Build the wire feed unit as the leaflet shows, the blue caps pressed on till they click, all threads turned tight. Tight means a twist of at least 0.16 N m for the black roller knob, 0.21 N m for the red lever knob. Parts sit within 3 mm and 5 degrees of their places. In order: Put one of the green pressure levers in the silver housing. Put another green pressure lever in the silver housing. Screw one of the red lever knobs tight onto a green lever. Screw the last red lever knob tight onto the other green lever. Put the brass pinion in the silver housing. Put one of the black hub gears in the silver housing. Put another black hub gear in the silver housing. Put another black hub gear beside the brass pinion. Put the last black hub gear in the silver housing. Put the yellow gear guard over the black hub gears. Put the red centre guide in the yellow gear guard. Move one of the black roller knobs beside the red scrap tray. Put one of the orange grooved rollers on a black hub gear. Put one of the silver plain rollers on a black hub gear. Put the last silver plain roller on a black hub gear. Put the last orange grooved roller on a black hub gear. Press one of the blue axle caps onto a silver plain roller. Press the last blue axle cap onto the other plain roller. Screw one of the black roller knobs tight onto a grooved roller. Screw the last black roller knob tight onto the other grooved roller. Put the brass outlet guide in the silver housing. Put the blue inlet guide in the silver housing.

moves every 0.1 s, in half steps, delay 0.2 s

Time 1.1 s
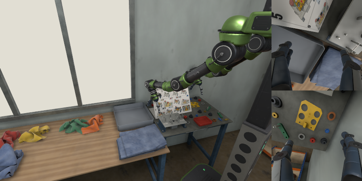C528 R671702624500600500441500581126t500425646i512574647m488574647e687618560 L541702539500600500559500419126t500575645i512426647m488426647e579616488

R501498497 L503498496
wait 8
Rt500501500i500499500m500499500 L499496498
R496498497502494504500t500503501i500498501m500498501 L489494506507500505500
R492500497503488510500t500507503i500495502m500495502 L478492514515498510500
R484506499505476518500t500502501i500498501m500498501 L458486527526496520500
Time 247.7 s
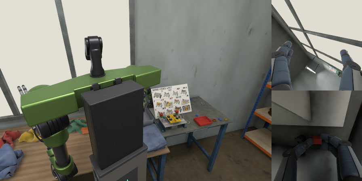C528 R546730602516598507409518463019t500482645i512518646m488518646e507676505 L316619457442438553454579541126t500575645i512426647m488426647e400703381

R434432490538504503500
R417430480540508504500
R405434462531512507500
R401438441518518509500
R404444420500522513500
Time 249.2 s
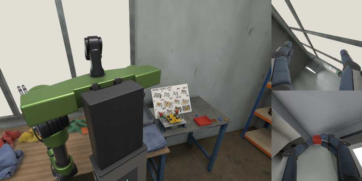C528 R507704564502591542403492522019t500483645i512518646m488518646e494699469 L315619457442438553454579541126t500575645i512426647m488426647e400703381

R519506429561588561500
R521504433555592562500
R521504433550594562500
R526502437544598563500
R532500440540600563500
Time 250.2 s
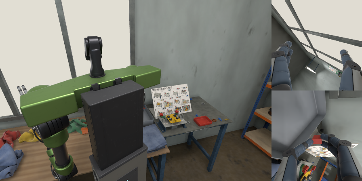C528 R518704540537553576512416553019t500483645i512518646m488518646e496703432 L315619457442438553454579541126t500575645i512426647m488426647e400703381

R565484464523596574500
R566484463521596575500
R567482465519596576500
R570482461516594578500
R574480461514594578500
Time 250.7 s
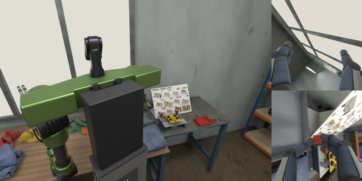C528 R530701532553565555574433508019t500483645i512518646m488518646e495703436 L315619457442438553454579541126t500575645i512426647m488426647e400703381

R579480456511596578500
R585478455509596577500
R593478453504598572500
R603478455500598570500
R620480466495594568500
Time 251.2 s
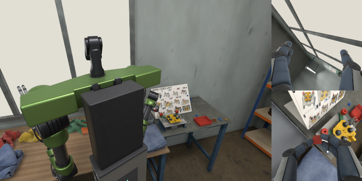C528 R545698523540586531583479449019t500483645i512518646m488518646e501703446 L315619457442438553454579541126t500575645i512426647m488426647e400703381

R636484479494586566500
R646494494490572562500
R640506501488558554500
R608526504491542539500
R573544502498530522500
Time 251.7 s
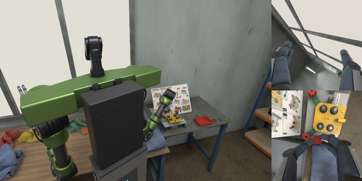C528 R569696517509599512542507410019t500483645i512518646m488518646e522698458 L315619457442438553454579541126t500575645i512426647m488426647e400703381

R536548499
R512542498503508501500
hold
R501514497
hold
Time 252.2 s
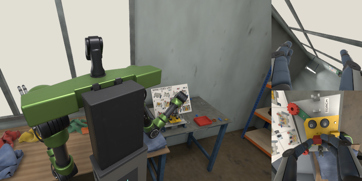C528 R581703518497599510525511404019t500483645i512518646m488518646e525697457 L315619457442438553454579541126t500575645i512426647m488426647e400703381

hold
hold
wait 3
R503498496
R505498497
R507500496
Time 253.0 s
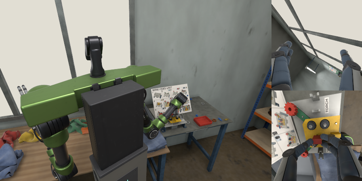C528 R581704518498599510525511404019t500483645i512518646m488518646e525697457 L316619457442438553454579541126t500575645i512426647m488426647e400703381

R507500496
R504502495
R503504496
R501506497
R499508498
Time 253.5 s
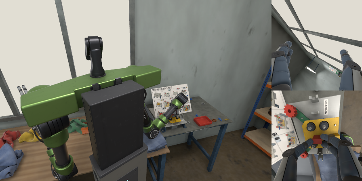C528 R582705517498599510525511404019t500483645i512518646m488518646e525697457 L316619457442438553454579541126t500575645i512426647m488426647e400703381

R499510498
R499512498
R500512496
R500510496
R500504496501500502500
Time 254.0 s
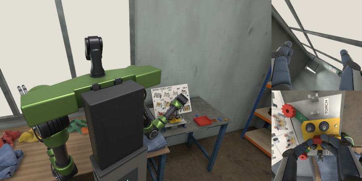C528 R582707517498599510525511404019t500483645i512518646m488518646e524697457 L316619457442438553454579541126t500575645i512426647m488426647e400703381

R499502498
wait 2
Rt500506498i500494498m500493498
R499500498500502500500t500502499i500498499m500498499
R499500498500500500500t500499500i500501500m500501500
R499498498t500498500i500502500m500502500
R499478498500498500500t500497500i500503500m500503500
R493452499501494497500t500499500i500501500m500501500
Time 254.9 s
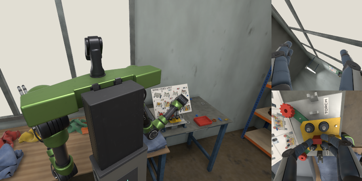C528 R582708517497599511525511404021t500481645i512519646m488519646e524697456 L315619457442438553454579541126t500575645i512426647m488426647e400703381

R468428503505476484500t500497500i500503500m500503500
R434424508511456469500t500496500i500503500m500503500
R402448511512434449500m500503500
R380482513510422434500
R369510512506414425500t500498500
